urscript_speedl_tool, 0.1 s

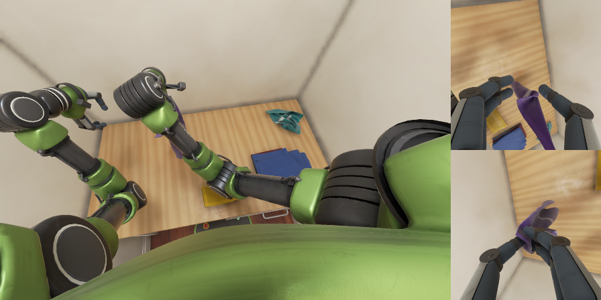R -206 440 407, -8 92 39, 12 40 -91, 0, tips 0 -5 146, 12 4 146, -12 5 148. L -423 451 350, -6 94 33, 18 -31 93, 41, tips 0 30 145, 12 -28 146, -12 -28 146. Base. Head -12 64. Camera 1722, 0 90 44, 100 0 0

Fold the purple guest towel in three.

speedl(in_tool([-0.013, -0.006, -0.013, 0.00, 0.00, 0.00]), a=5) # right
rq_move(255) # right
set_thumb([0.000, 0.000, 0.000]) # right
set_index([0.000, 0.000, 0.000]) # right
set_middle([0.000, 0.000, 0.000]) # right
speedl(in_tool([0.057, -0.082, 0.064, 0.10, -0.19, -0.05]), a=5) # left
rq_move(173) # left
set_thumb([0.000, 0.000, 0.000]) # left
set_index([0.000, 0.000, 0.000]) # left
set_middle([0.000, 0.000, 0.000]) # left
set_base([0.000, 0.000, 0.00])
set_head([0.00, 0.00])
